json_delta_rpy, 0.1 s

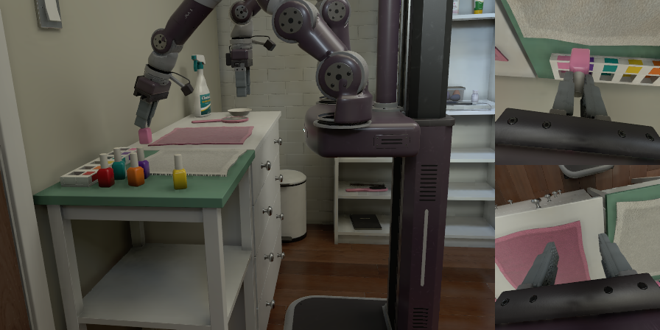R 339 -110 962, 0 0 -100, 0 100 0, 60. L 581 91 908, 41 -7 -91, 17 99 0, 15. Base. Camera 106 1227 1086, 16 -95 -25, -99 -16 -4

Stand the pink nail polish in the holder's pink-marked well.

{"left": {"position": {"x": 19.9, "y": -9.6, "z": -3.0}, "grip": 0.10}}
